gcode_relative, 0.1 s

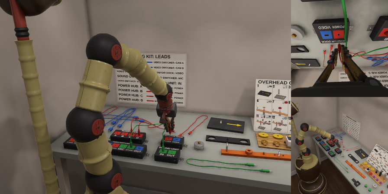R 566 -61 902, 50 6 -86, -12 99 0, 11. Base. Camera -564 -446 1489, 86 40 -33, 41 -91 -4

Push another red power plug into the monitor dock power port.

G91 G1 X-4.6 Y-0.3 Z2.2 A0.0 B0.0 C0.0 S1.2
